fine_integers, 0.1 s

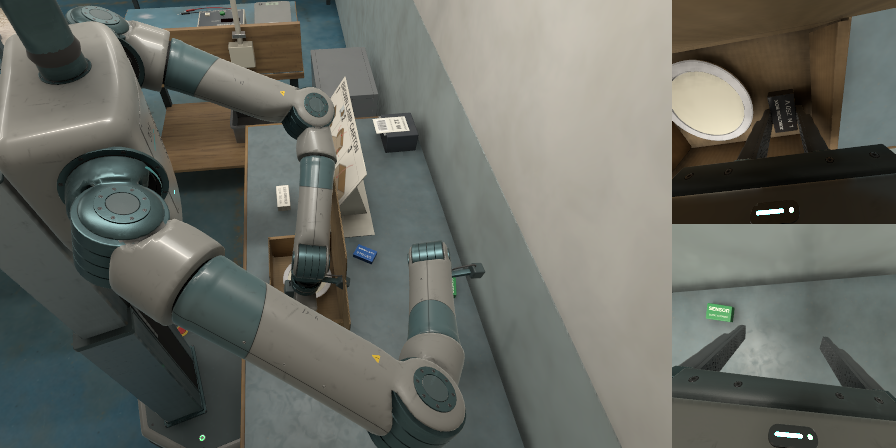R 612 -335 109, 27 -15 -95, -47 -88 0, 128. L 299 -158 23, -17 4 -98, -26 -97 0, 39. Base. Camera 210 -642 1050, 23 56 -80, 93 -37 1
61185,-33486,10867,29366,-7419,4671,12800,29910,-15816,2257,-30811,4091,2730,3895,0,0,0

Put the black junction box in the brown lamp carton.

61176,-33495,10868,29381,-7391,4668,12800,29909,-15869,2270,-30810,4077,2735,4895,6,-2,-2
